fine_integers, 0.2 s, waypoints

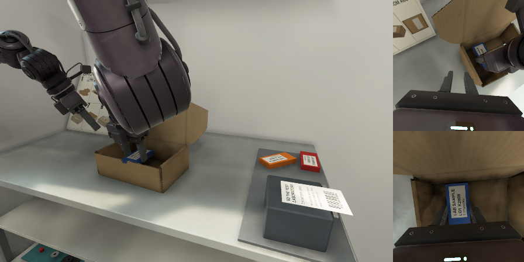R 461 37 824, 26 1 -96, 4 -100 0, 50. L 430 168 915, 44 -23 -87, -46 -89 0, 26. Base. Camera -5 -414 1123, 84 43 -33, 46 -89 0
46081,3725,82406,-31115,-683,-4163,5048,42953,16791,91466,28337,-6971,7549,2644,0,0,0

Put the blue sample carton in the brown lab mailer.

46124,3593,80629,-31085,-652,-4136,4477,42952,16819,91469,28333,-6973,7553,2644,-6,-4,1
